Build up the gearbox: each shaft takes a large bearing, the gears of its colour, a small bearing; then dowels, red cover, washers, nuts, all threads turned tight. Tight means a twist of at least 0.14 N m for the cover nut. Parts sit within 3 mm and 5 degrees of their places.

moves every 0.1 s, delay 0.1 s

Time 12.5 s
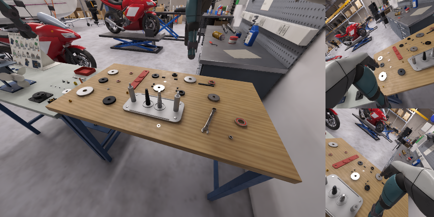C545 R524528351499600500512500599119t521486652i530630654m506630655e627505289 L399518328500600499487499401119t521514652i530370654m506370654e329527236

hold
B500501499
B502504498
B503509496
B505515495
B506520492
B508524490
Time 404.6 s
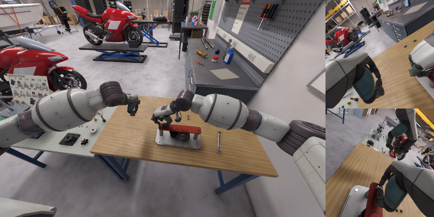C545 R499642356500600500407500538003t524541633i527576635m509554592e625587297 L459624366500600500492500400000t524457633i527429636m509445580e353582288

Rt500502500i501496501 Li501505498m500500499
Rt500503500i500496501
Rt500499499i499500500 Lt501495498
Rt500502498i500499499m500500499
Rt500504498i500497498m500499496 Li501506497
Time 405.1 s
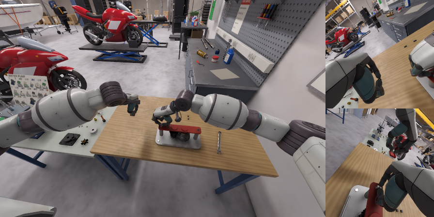C545 R499642356500600500407500538000t524542633i527572635m509554592e625587297 L459624366500600500492500400000t524457633i527429637m509445579e353582288

hold
Rm500500496
Rm500500496 Lt501494497
Rm500500496
Rm500500496
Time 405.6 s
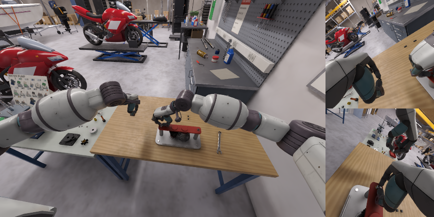C545 R499642356500600500407500538000t524543633i527572635m509554586e625587297 L459624366500600500492500400000t524457633i527430636m509445579e353582288

hold
R500499501m500501497 Lt501493497i501507496
R500497501
R500495501i500497500
R500494500t500502499m500500501
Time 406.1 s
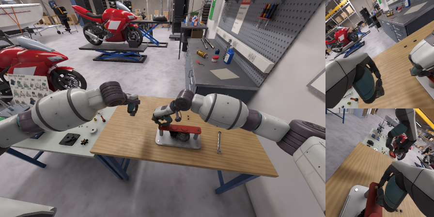C545 R499641356500600499407500538000t524543633i527572635m509555582e625587297 L459624366500600500492500400000t524457633i527430636m509445579e353582288

R500493500m500500502
R499493500m500500503
R499494499 Lt501492496i501508496
R499496498
R499497496
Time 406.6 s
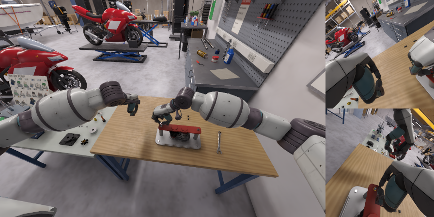C545 R499638356500600500407500538000t524543633i527572636m509555584e625586297 L459624366500600500492500400000t524457633i527430636m509445579e353581288

R499498494
R499500493
R499500494 Lt501491496
R499500496 Li502509495
hold
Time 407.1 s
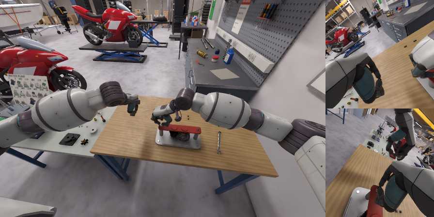C545 R498638353500600500407500538000t524543633i527572636m509555584e626586297 L459624366500600500492500400000t524457633i527430637m509445579e353581288

hold
hold
hold
R501501500
R501502500
R501504500
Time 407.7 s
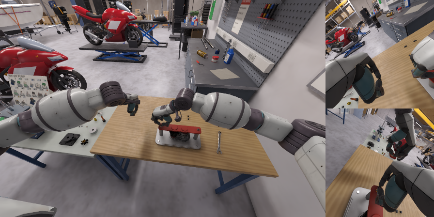C545 R498638353500600500407500538000t524543633i527572636m509555584e626586297 L459624366500600500492500400000t524457633i527430637m509445579e353581288

R500504500
R500504500
hold
hold
hold
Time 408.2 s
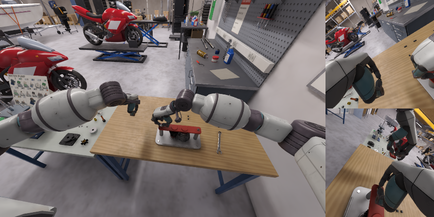C545 R499639353500600499407500538000t524543633i527572636m509555584e626587296 L459624366500600500492500400000t524457633i527430637m509445579e353581288

R500502500
R499503500
R499504500
R500504500
R500505500
R500504500
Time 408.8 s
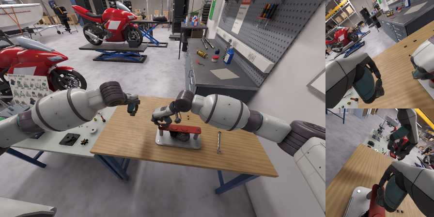C545 R498641353500600499407500538000t524543633i527572636m509555584e626587296 L459624366500600500492500400000t524457633i527430637m509445579e353581288

R500502500
hold
hold
R500501500t500501500i500499499
Rt500501500i500500501
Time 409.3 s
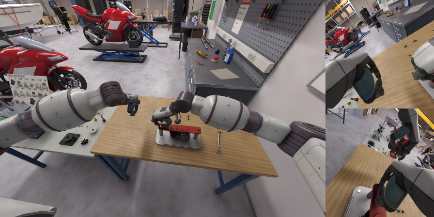C545 R498642353500600500407500538000t524543633i527572636m509555584e626588296 L459624366500600500492500400000t524457633i527430637m509445579e353582288

Rt500499500i500501500
hold
Rt500498500i500502500
Rt500498500i499503501
Rt500495500i499507501
Rt500496500i499509500m500500504
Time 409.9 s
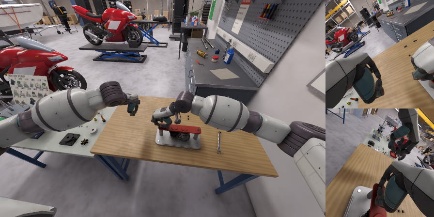C545 R498642353500600499407500538002t524541633i527573635m509555585e625588296 L459624366500600500492500400000t524457633i527430637m509445579e353582288

Rt500498500i499508500m500500506
Ri499505500m500500506
Ri499500500m500500504
Ri500497500
hold
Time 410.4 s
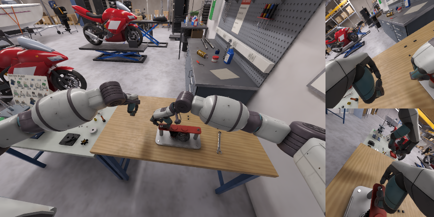C545 R498642353500600500407500538010t524537633i526582635m509554591e625588296 L459624366500600500492500400000t524457633i527430637m509445579e353581288

Rm500500501
hold
R501499500i500499500 L502501500
R503489500e503490502 L508502497
R507477500i500499500 L517504494
R522469499501505500500 L530506490
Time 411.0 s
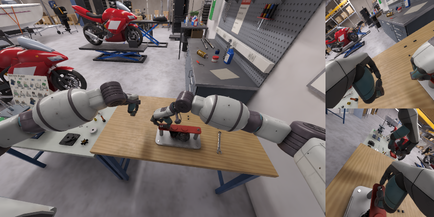C545 R499641353500600499407500538008t524538633i526579635m509554593e626587296 L460625366500600500492500400000t524457633i527430637m509445579e354582288

R538471497500510500500 L540510486
R553480496500514500500 L548511483
R559487496500516500500 L551511482e537525527
R561495495500517500500 L551511482
R560494496500517500500e538485456 L549512483
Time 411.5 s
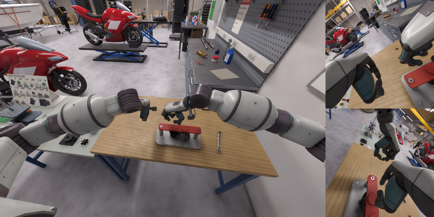C545 R518629352500600500415500553008t524538633i526578635m509554593e641579285 L479629359500600500492500400000t524457633i527430637m509445579e367593298

R560495496500517500500e534483456 L541513486
R560494496499517500500e531483455 L532513489
R560495495499517500500e528484455 L520512492
R560494495500517499500 L511510496
R560495496500517499500 L504508498
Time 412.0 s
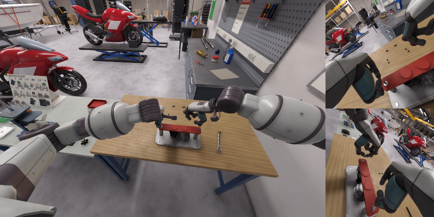C545 R548626350500600500434500575008t524538633i526578635m509554593e657572262 L497635353500600500492500400000t524457633i527430637m509445579e383603307

R560494496500517499500
R560494496500517500500
R560496495500517500500
R560495496500517500500
R560495496500517499500e510479463
